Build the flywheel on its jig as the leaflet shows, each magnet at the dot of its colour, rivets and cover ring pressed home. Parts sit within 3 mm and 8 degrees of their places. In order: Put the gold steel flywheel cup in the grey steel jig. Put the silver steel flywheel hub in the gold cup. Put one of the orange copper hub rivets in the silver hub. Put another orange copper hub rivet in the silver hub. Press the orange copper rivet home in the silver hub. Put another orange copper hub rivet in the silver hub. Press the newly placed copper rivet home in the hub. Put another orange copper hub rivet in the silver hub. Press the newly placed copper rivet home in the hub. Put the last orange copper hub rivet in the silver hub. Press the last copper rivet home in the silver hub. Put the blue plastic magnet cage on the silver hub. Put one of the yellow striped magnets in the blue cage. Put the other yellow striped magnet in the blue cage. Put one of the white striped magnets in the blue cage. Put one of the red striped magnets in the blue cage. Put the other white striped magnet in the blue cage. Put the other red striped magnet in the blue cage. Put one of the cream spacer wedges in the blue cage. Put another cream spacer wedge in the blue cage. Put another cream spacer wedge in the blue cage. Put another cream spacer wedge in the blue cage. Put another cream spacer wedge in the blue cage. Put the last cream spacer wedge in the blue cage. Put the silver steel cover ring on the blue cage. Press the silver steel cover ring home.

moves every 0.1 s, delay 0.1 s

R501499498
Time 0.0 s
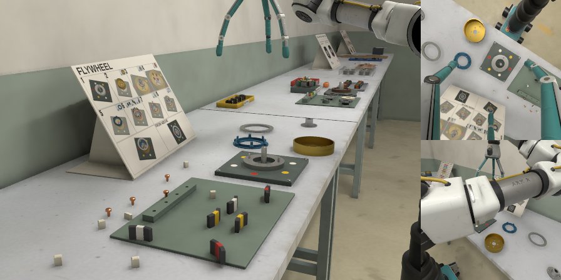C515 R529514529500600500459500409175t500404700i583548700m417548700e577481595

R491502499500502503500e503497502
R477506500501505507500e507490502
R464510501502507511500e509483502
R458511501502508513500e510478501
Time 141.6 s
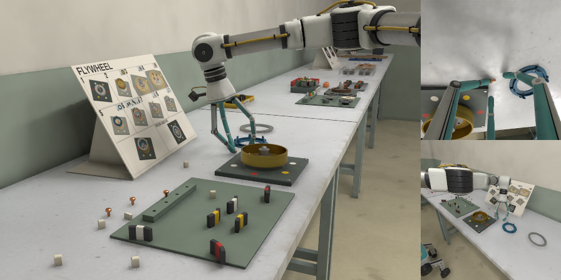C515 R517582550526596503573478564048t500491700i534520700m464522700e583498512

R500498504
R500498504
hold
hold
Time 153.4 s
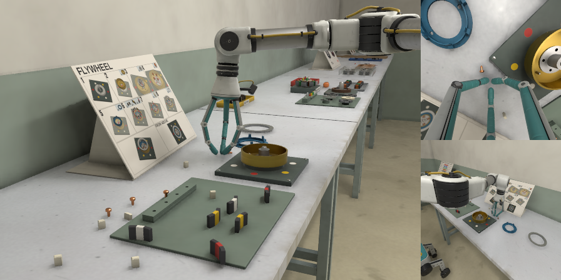C515 R507581539494600493484492402013t500489703i508504699m484509700e600501516

R485499462500517500500e494499499
R486499461500517501500
R486498462500517501500
R485498462500517501500
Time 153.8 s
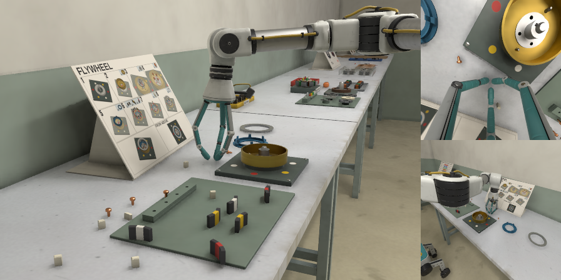C515 R502581526493600494465492407013t500489703i508504699m484509700e599501516

R485498463499517500500
R485498462499516500500
R484498466499513500500e484498496
R483498470
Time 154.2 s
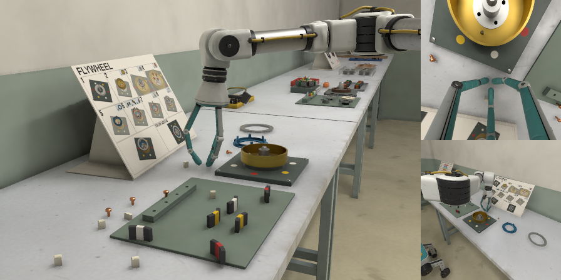C515 R497581516491600496449492414013t500489703i508504699m484509700e596501515

R482498475500503500500
R481499476
R481500479
R482499483
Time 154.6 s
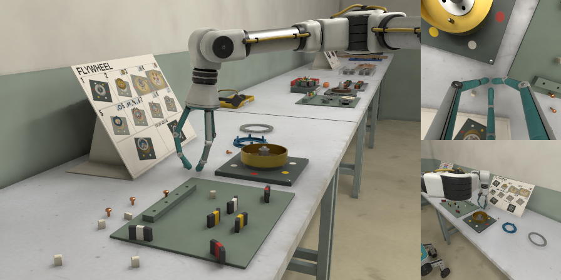C515 R491581505491600496442492419013t500489703i508504699m484509700e589501514

R483499486
R483499488
R486500488
R491499489
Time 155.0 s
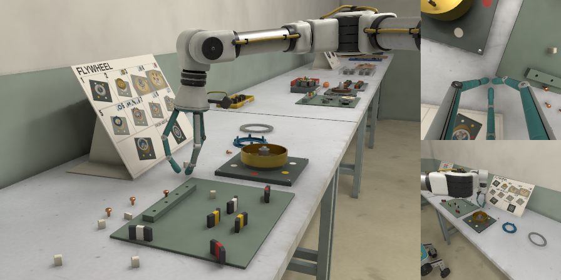C515 R485581500491600496442492419013t500489703i508504699m484509700e583501512

R496499489
R498499490
R499499491
hold
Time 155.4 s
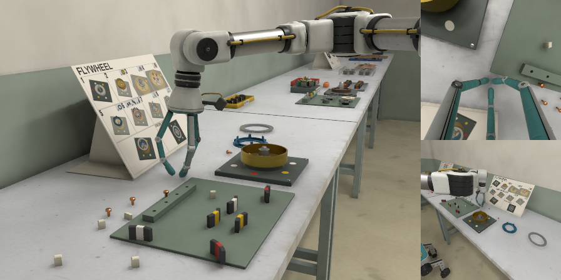C515 R482582497491600496442491419013t500489703i508504699m484509700e580502511

hold
hold
R500499499
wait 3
R495490491t500500497i502501500m506496500
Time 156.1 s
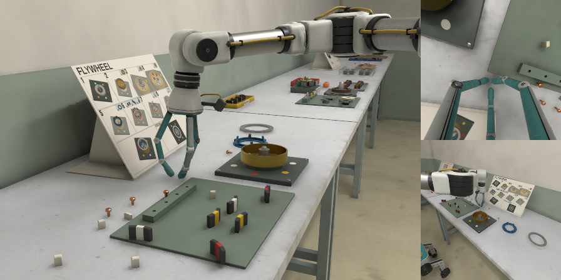C515 R482582496491600496442491419013t500489703i508504699m484509700e580502510

R489482482t500495497i507504500m501499500e486492494
R482481472500495501500t500492498i509505500m498501500
R479488466499489501500i507504500
R476494462499485502500
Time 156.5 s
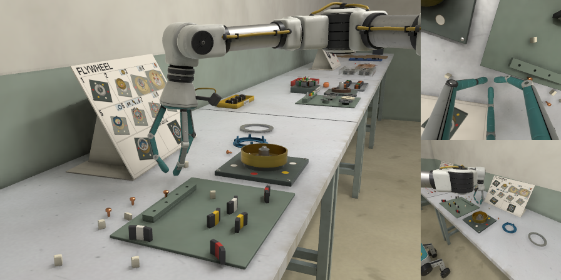C515 R478577490491599496444491418022t500482700i515508700m485509700e576500509

R475496461498483502500
R475497461498483502500e473500485
R475497461498483502500
R475498461499483502500
